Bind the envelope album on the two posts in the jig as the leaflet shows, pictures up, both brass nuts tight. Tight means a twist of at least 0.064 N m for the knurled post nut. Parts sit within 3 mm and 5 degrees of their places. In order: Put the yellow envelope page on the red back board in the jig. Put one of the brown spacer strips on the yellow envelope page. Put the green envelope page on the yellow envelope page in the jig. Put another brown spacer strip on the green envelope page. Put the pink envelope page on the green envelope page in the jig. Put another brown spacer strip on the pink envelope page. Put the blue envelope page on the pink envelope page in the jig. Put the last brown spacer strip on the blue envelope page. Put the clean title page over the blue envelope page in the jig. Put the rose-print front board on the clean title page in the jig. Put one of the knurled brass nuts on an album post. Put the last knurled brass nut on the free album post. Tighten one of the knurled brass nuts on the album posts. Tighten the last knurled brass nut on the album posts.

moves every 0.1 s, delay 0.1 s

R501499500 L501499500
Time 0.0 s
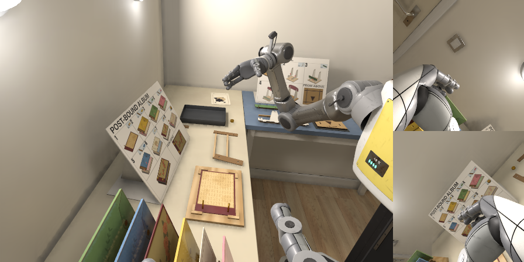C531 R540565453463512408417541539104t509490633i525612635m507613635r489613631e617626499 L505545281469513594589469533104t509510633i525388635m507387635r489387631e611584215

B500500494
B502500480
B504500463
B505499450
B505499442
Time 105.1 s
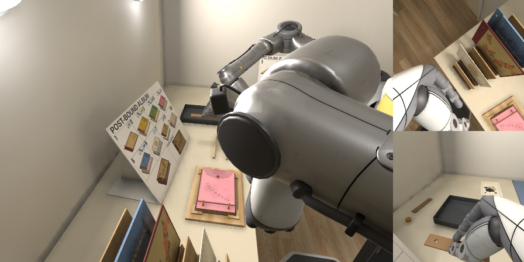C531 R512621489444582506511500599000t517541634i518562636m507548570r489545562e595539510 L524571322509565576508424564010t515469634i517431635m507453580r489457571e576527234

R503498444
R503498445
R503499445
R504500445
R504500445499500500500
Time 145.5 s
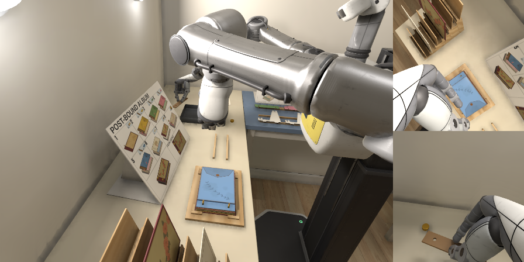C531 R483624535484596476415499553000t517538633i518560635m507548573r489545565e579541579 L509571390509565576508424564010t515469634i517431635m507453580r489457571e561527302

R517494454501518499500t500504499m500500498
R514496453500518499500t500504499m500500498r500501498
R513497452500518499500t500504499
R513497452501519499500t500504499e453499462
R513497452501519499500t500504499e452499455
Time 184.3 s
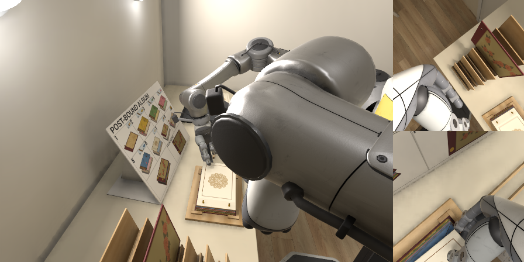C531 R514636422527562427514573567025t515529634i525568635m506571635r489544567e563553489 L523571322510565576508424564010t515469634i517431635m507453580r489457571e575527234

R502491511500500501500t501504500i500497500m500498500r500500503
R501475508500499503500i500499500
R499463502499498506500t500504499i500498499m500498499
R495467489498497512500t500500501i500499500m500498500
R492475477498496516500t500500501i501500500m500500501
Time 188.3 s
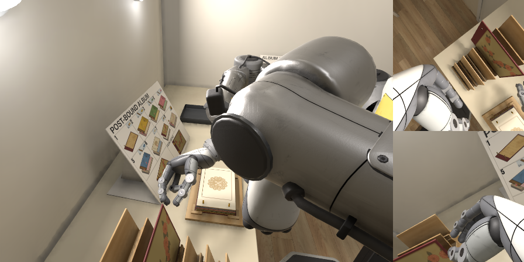C531 R487606350473544414414529542015t516535634i525566635m507566635r489543571e547562463 L523571322510565576508424564010t515469634i517431635m507453580r489457571e575527234

R499499487
R499499483499501499500
R499498482
R499498484
R499499487500499500500t500501500i500499500m500499500
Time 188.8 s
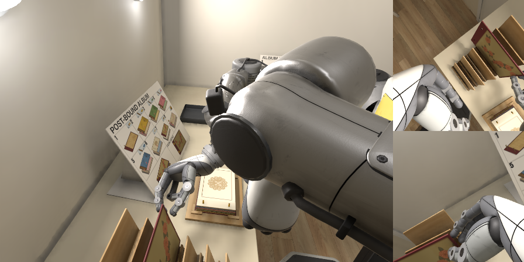C531 R486606341473544414414530542015t516535634i525566635m507566635r489543571e545563456 L523571322510565576508424564010t515469634i517431635m507453580r489457571e575527234

R498500494498495501500t501505500i500496500m500496500
R498501500496489501500
R498501505496487501500t501505500i500495500m500496500
R498499506496488501500t501504500i500495500m500496500
R499499504497492500500t501504500i500495500m500496500
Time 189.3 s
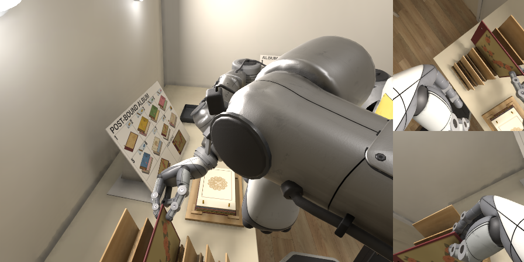C531 R485606339484540410409531529006t517540634i525562635m507562635r489543571e545564456 L523571322510565576508424564010t515469634i517431635m507453580r489457571e575527234

Rt501504500i500495500m500496500
Rt500499500i500499500m500495500
Rt500504498i499498499m500499499
Rt501512496i499495498m500496498r500500498
R501498501t502520493i498492497m499495496r500500497
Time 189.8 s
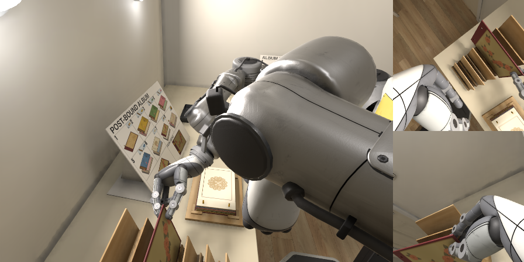C531 R484606340491538408408531522000t517541634i525557635m507558635r489543571e546563458 L523571322510565576508424564010t515469634i517431635m507453580r489457571e575527234

R499492502t502519493i498491496m499493496r500500497
R498486502t502518493i498490496m499492496r500500497
R497484502t502517493r500500497
R497485501t502517493r500500497
R499489501t501517493i497490496r500501497
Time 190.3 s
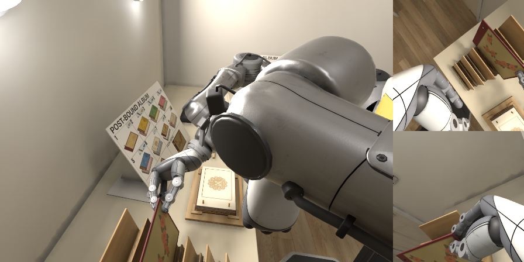C531 R483601340491538408408531522000t517544634i527557635m506558635r489544566e546559458 L523571322510565576508424564010t515469634i517431635m507453580r489457571e575527234

Rt501518493r500501497
R501499501499500501500t501518493r500501497
Rt501518493r500501497
R502499500t501518493
R503499502t501518493r500501498
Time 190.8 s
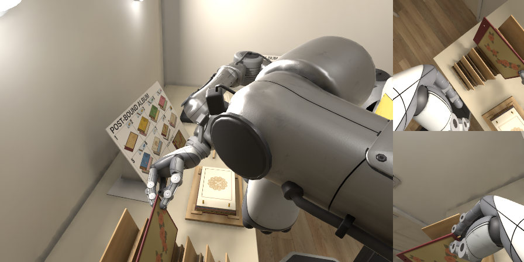C531 R482599340490538408407531522000t517543634i526557635m506558635r489545561e546558458 L523571322510565576508424564010t515469634i517431635m507453580r489457571e575527234

R504499511t501518494r500501499
R504499522t501518494
R506499536t501518493e512492527
R508499546t501518493
R509499550t501518493
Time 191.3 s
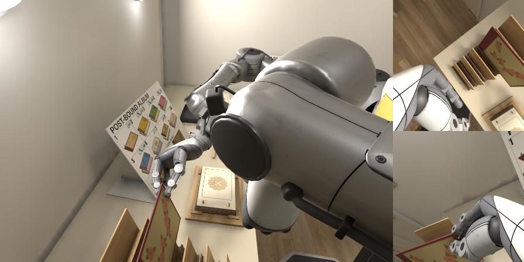C531 R483600349490538408408531522000t517544634i526557635m506558635r489546560e549557466 L523571322510565576508424564010t515469634i517431635m507453580r489457571e575527234

R509499551t501517493
R508499551t501517493
R509500552t501517493e526483532
R510500551500499499500t501517493
R509501550499500497500t501517493
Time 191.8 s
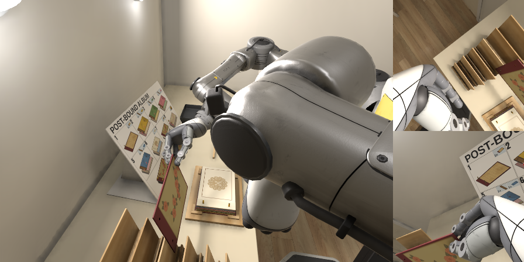C531 R488600379490538408408531522000t517544634i526557635m506558635r489546560e562551486 L523571322510565576508424564010t515469634i517431635m507453580r489457571e575527234

R507504543498501492500t501517494
R506508534498500487500t501518494
R506510525497499484500t501518493m500493497
R506511520496500483500t501518493
R505510516497500483500t501518493
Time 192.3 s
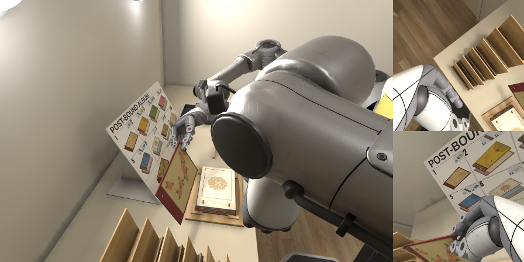C531 R491604399498536407417551522000t517543634i526557635m507558635r489546560e574555499 L523571322510565576508424564010t515469634i517431635m507453580r489457571e575527234

R505510514497500483500t501518493
R505510514497500483500t501518493
R506511515497500483500t501518493
R507511515497500483500t501518493
R508511515497500483500t501518493
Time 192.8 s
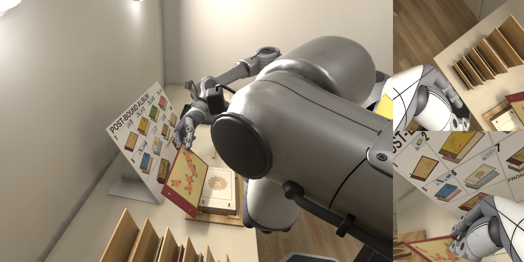C531 R494610407508530405438576519000t517543634i526557635m507558635r489546560e576562501 L523571322510565576508424564010t515469634i517431635m507453580r489457571e575527234

R510510514498500483500t501518493
R512510513498500483500t501518493e497501499
R514511513497500483500t501518493
R515510514497500483500t501518493
R518510513498500483500t501518493
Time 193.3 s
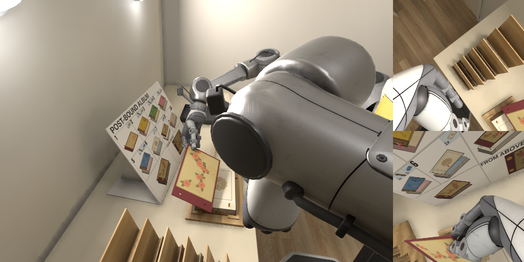C531 R500616415516521404467593515000t517543634i526557635m507558635r489546560e576565502 L523571322510565576508424564010t515469634i517431635m507453580r489457571e575528234

R521511513498500483500t501518493
R523512512497500483500t501518493
R523511512497500483500t501518493
R520510511498500485500t501518493
R516508508498499488500t501518493
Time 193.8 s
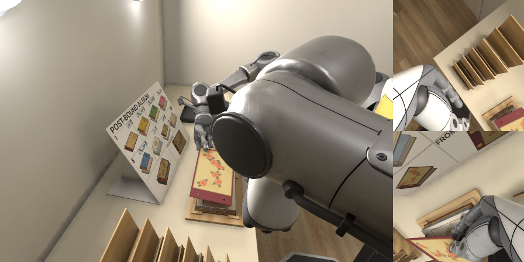C531 R511622422521511403498599511000t517543634i526557635m507558635r489546560e579568504 L523571322510565576508424564010t515469634i517431635m507453580r489457571e575527234

R510504504499499493500t501518493
Rt501518493
Rt501518493
R501499500t501518493
R501500500t501518493
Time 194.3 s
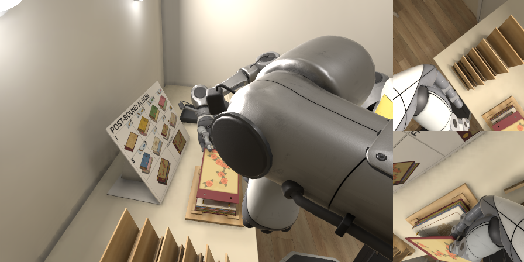C531 R514623423522508403507599510000t517543634i526557635m507558635r489546560e580569504 L523571322510565576508424564010t515469634i517431635m507453580r489457571e575527234

R500505500498500499500t501518493
R499510500497500498500t501518493m499494497
R498513500496499498500t501518493
R498511501496499499500t501519493
R500507500t501518493
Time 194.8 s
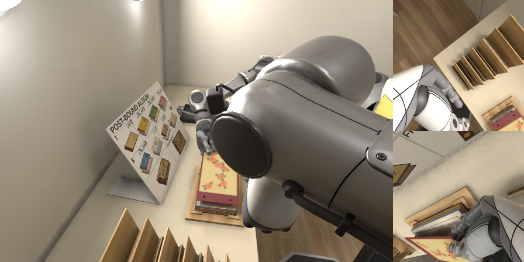C531 R514628423523503403509599506000t517543634i526557635m507558635r489546560e578573503 L523571322510565576508424564010t515469634i517431635m507453580r489457571e575527234

R501501500t501518493
Rt501519493
Rt501519492
Rt501519492
R500501500t501519492
R499502500t501519493
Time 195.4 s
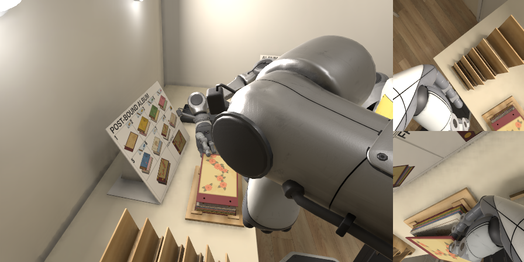C531 R513629423523502403509599505000t517543634i526557635m507558635r489546560e578575503 L523571322510565576508424564010t515469634i517431635m507453580r489457571e575527234

R500502500t501519493
R501502500t501519493
R501502500t501519492
R500501500t501519492
Rt501519492
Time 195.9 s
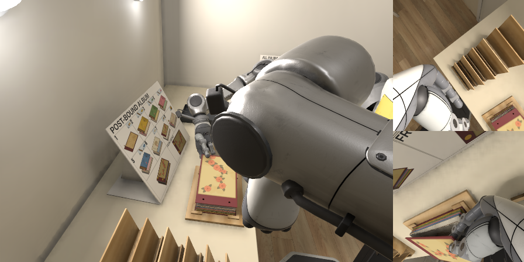C531 R513631424523502403509599505000t517543634i526557635m507558635r489546560e578576502 L523571322510565576508424564010t515469634i517431635m507453580r489457571e575527234

R502500499t501519493e498499498
R504501499t501519493e499498499
R504501500t501519493
R501501500t501519492
R499501500t501519492
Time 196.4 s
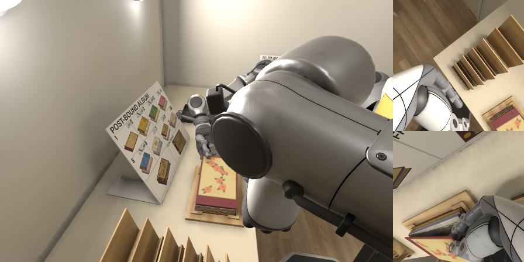C531 R513631423523502403509599505000t517543634i526557635m507558635r489546560e578576502 L523571322510565576508424564010t515469634i517431635m507453580r489457571e575527234

R500503500t501519492
R501503501t501519493
R501503500t501519493
R501502500t501519493
R501501500t501519492
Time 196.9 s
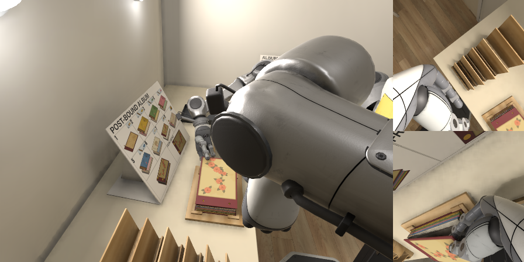C531 R513633423523502403509599505000t517543634i526557635m507558635r489546560e577577502 L523571322510565576508424564010t515469634i517431635m507453580r489457571e575527234

Rt501519492
Rt501519492
Rt501519493
Rt501519493
Rt501519493
R501499499t501519492
Rt501519492
Rt501519492
Rt501519493
Rt501519493
Rt501519493
R501497499t501519493
R501492499t501519493
R501489499t501519493
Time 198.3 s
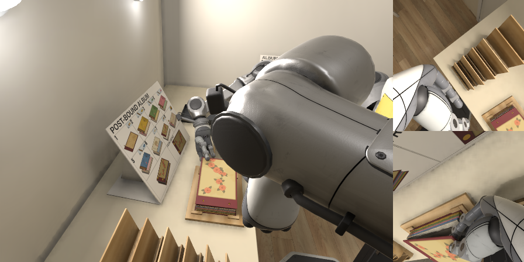C531 R513633423523502403509599505000t517543634i526557635m507558635r489546560e577577502 L523571322510565576508424564010t515469634i517431635m507453580r489457571e575527234

R501489499t501519493
R501492500t501519492
Rt501519492
R501498501t501519492
Rt501519493
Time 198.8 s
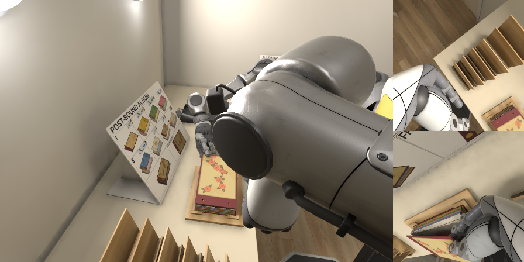C531 R513629423523502403509599505000t517543634i526557635m507558635r489546560e577575502 L523571322510565576508424564010t515469634i517431635m507453580r489457571e575527234

Rt501519493
Rt501519493
Rt501520492
R501499501t501520492
Rt501520492
Rt501519492
Rt501519492
Rt501519492
Rt501519492
R501499502497500498500t501519493
R502500502495501497500t501519493
R502500502496501498500t501520493
R501499502498500499500t501520492
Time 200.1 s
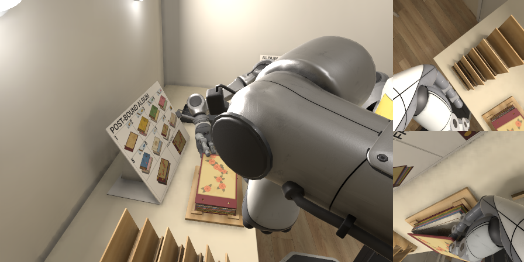C531 R513629423522498403512599501000t517542634i526557635m507558635r489546560e578576502 L523571322510565576508424564010t515469634i517431635m507453580r489457571e575527234

Rt501520492m500494498
Rt501520492i497490496
Rt501520492
Rt501519492m499494497
R500499501499500499500t501519492
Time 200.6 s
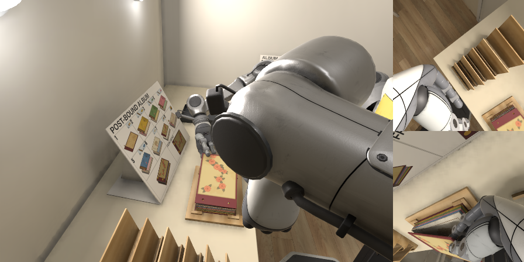C531 R513629423523497403513599500000t517543635i526557635m507558635r489546560e578577502 L523571322510565576508424564010t515469634i517431635m507453580r489457571e575527234

R500500501496500498500t501519492
R500500502495500498500t501520492
Rt501520492
Rt501520492
Rt501520492
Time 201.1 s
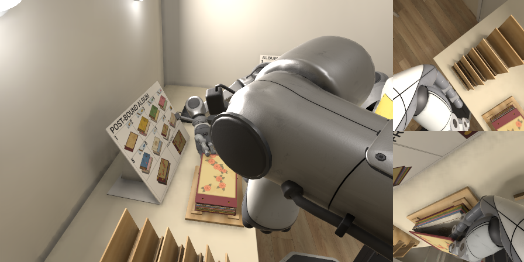C531 R513629424523492403515599496000t517543634i525557635m507558635r489546560e577579501 L523571322510565576508424564010t515469634i517431635m507453580r489457571e575527234

R501499501t501520492
Rt501520492
R501499501498500499500t501520492
R502500501496500499500t501520492
R502500501496500499500t501520492
R501499501t501520492
Rt501520492i498491496
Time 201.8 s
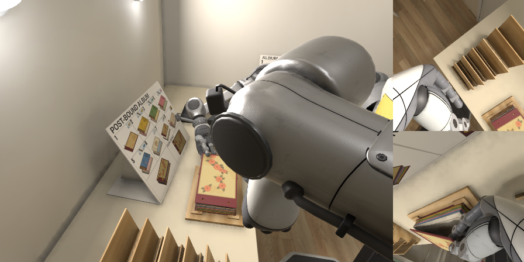C531 R513629423523489403516598493000t517542634i525557635m507558635r489546560e578581501 L523571322510565576508424564010t515469634i517431635m507453580r489457571e575527234

Rt501520492
Rt501520492
R501498500t501520492
R502498500t501520492
Rt501520492
R502501500t501519492
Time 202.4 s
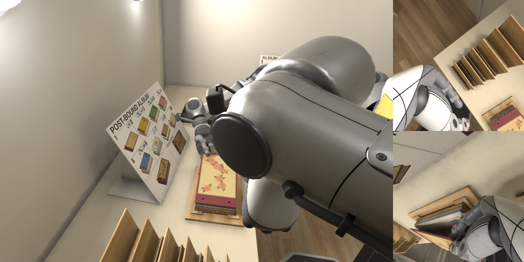C531 R513629423523488403516598492000t517542634i526557635m507558635r489546560e578581501 L523571322510565576508424564010t515469634i517431635m507453580r489457571e575527234

R501502500t500519492
R500502500t500519492
Rt500519492
R502500500t500519492
R503500500t500519492
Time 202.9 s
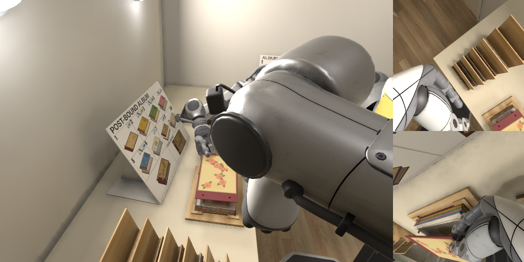C531 R513630423523488403516598492000t517543634i526557635m507558635r489546560e577582501 L523571322510565576508424564010t515469634i517431635m507453580r489457571e575527234

R504501500t500519492
R503501500t500519492
R500501500t500519493
R499502500t500519493
R500503500t500519493
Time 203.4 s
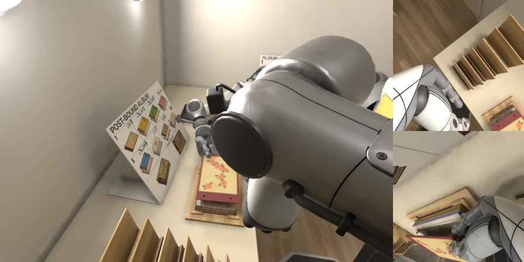C531 R514631424523488403516598492000t517543634i526557635m507558635r489546560e578582501 L523571322510565576508424564010t515469634i517431635m507453580r489457571e575527234

R501503500t500519492
R501503500t500519492
Rt500519492
Rt500519492
Rt500519492
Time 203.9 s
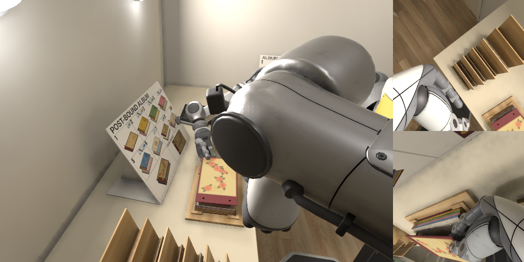C531 R513633423523488403516598492000t517543634i526557635m507558635r489546560e577583500 L523571322510565576508424564010t515469634i517431635m507453580r489457571e575527234

Rt500519492
Rt500519492
R501496500t500519493
R501492500t500519493
R501489500t500519492
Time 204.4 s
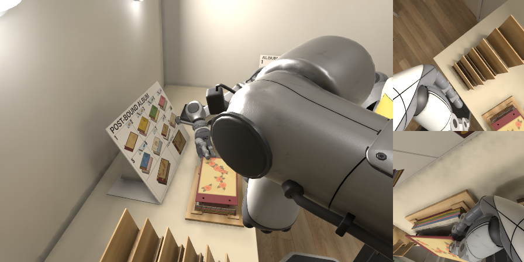C531 R513632423523488403516598492000t517543634i526557635m507558635r489546560e577583501 L523571322510565576508424564010t515469634i517431635m507453580r489457571e575527234

R502489500t500519492
R502492500t500519492
Rt500519492
Rt500519492
Rt500519492
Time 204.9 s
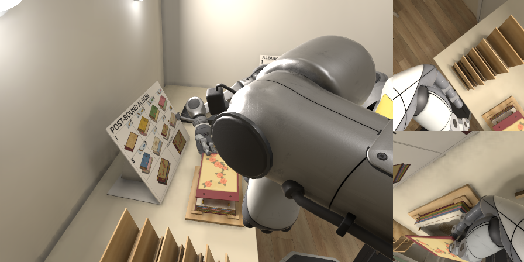C531 R513628424523488403516598492000t517543634i526557635m507558635r489546560e578581501 L523571322510565576508424564010t515469634i517431635m507453580r489457571e575527234

Rt500519493
R501499500501500501500t500519493
R500499500504499502500t500519493
R500499500506499502500t500519492
R500499500506500502500t500519492e496489499
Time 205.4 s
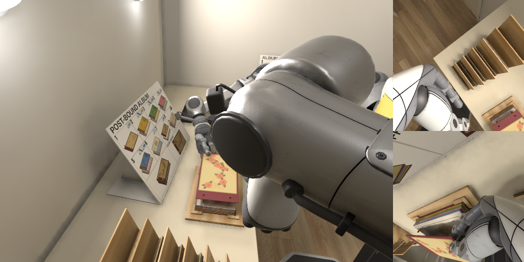C531 R513629424524492403515599496000t517543634i526557635m507558635r489546560e578580501 L523571322510565576508424564010t515469634i517431635m507453580r489457571e575527234

R501499500504500501500t500519492
Rt500519492
Rt500519492
Rt500519492
Rt500519492
R501499500t500519493
Rt500519493
